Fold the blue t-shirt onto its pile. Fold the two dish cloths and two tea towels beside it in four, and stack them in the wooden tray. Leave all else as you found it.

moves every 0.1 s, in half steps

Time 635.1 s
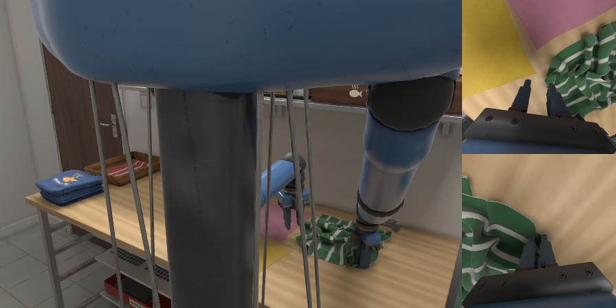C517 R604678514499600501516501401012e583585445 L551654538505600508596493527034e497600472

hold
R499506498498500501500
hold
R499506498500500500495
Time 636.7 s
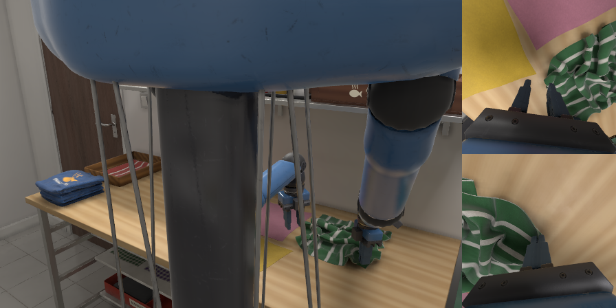C517 R605673513499600500516501401002e582588441 L552654538505600508596493527034e497600472

R512466485500498500500
R520468481499496498500
R525470478499496498500
R528474475497496499500
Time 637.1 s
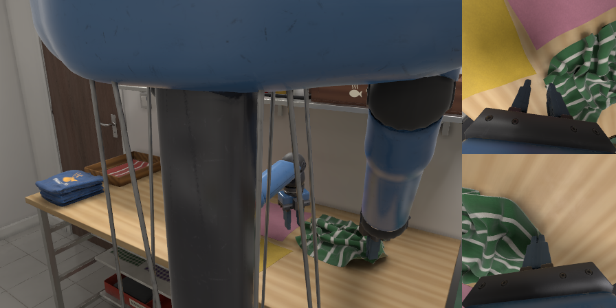C517 R609666508500600500519500402002e582592435 L551654538505600508596493527034e497600472

R531476473497494499500
R535478471499494498500
R536480468
R534486469501496497500
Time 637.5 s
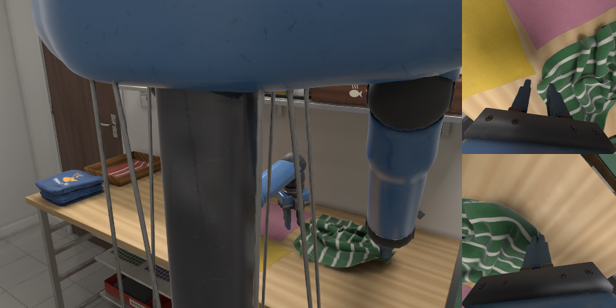C517 R617661502501600500522500402002e584595430 L551654538505600508596493527034e497600472

R533488472503496496500
R533490472503496496500
R533490472505496497500
R533492472507496496500
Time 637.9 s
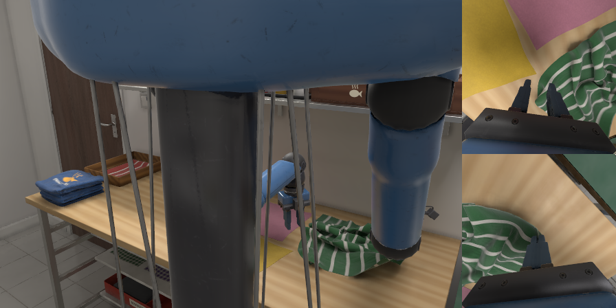C517 R624659496503600503525502403002e585598424 L551654538505600508596493527034e497600472

R535494471506496495500
R529496474504496495500
R525496478
R519498484504498498500
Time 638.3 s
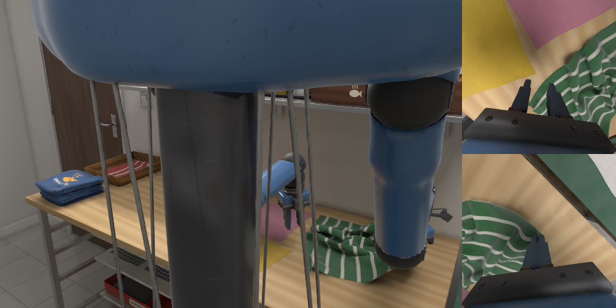C517 R631658490506600507527505404002e585600419 L551654538505600508596493527034e497600472

R512498489
R506500495
hold
hold
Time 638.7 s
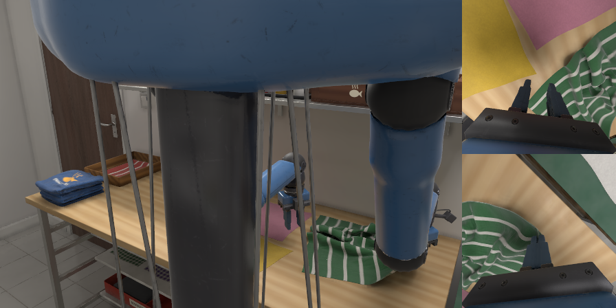C517 R632658489506600508528506404002e585600418 L551654538505600508596493527034e497600472

hold
hold
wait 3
L501504493500498500500
L503508485
